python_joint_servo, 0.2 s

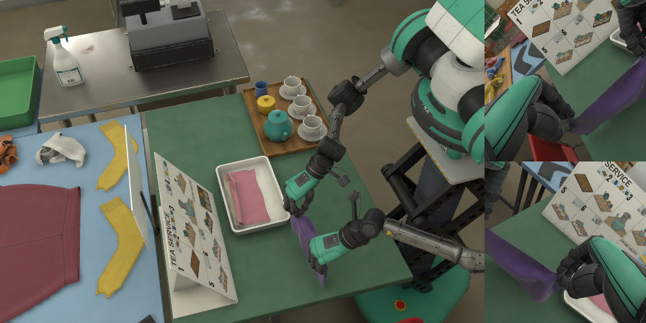R joints 44 13 -59 98 15 -81 54, 488 65 146, 1 9 -100, 99 17 3, 0, tips 16 42 123, 21 55 125, 4 54 124, -12 50 121, -28 52 109. L joints 31 63 -42 116 43 -57 40, 484 232 147, 4 -7 -100, -99 15 -5, 0, tips 13 -33 124, 20 -45 124, 5 -45 124, -13 -47 122, -28 -49 110. Torso joints 341. Base. Camera 759 861 1282, -10 -67 -73, -97 22 -7
right.servo_j([0.770, 0.227, -1.027, 1.711, 0.265, -1.406, 0.940])
right.gripper.move(0.000)
right.move_thumb(0.016, 0.042, 0.123)
right.move_index(0.021, 0.055, 0.125)
right.move_middle(0.004, 0.054, 0.124)
right.move_ring(-0.012, 0.050, 0.121)
right.move_little(-0.028, 0.052, 0.109)
left.servo_j([0.535, 1.100, -0.731, 2.019, 0.753, -0.990, 0.698])
left.gripper.move(0.000)
left.move_thumb(0.013, -0.033, 0.124)
left.move_index(0.020, -0.045, 0.124)
left.move_middle(0.005, -0.045, 0.124)
left.move_ring(-0.013, -0.047, 0.122)
left.move_little(-0.028, -0.049, 0.110)
torso.move(0.341)
base.move(0.000, 0.000, 0.000)

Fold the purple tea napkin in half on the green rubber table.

right.servo_j([0.751, 0.252, -1.049, 1.782, 0.258, -1.442, 0.976])
right.move_thumb(0.017, 0.054, 0.117)
right.move_index(0.021, 0.046, 0.122)
right.move_middle(0.004, 0.051, 0.123)
left.servo_j([0.486, 1.161, -0.719, 2.093, 0.742, -0.976, 0.747])
left.move_thumb(0.017, -0.051, 0.118)
left.move_index(0.020, -0.036, 0.120)
left.move_middle(0.005, -0.041, 0.122)
torso.move(0.342)
